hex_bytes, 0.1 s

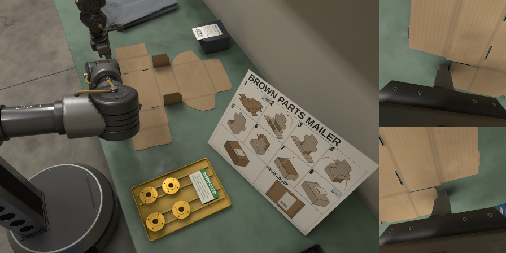R -241 886 571, 7 100 0, 27 -2 -96, 0. L -338 886 931, 6 100 3, 27 2 -96, 0. Base. Camera 899, 0 83 56, 100 0 0

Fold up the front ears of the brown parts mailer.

7FA7DD7F8800800800FFE80781E7FE800800800FFF800800800
